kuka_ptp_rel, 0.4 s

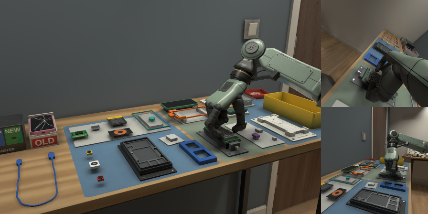R joints -66 1 106 38 -100 -62, 110 394 36, -7 -9 -99, -77 64 0, 24, tips 23 26 129, 22 85 131, 8 54 76, -13 51 69. Torso joints 736. Base. Camera -693 214 408, 85 42 -33, 44 -90 -1

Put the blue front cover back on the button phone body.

PTP_REL {A1 0.00, A2 0.18, A3 0.97, A4 0.12, A5 -0.90, A6 0.71}
GRIP(27.7)
SET_thumb({thumb_x 0.0, thumb_y -1.5, thumb_z 0.0})
SET_index({index_x 0.0, index_y 1.5, index_z 0.0})
SET_middle({middle_x 0.0, middle_y -1.4, middle_z 9.7})
SET_ring({ring_x 0.1, ring_y -2.2, ring_z 7.4})
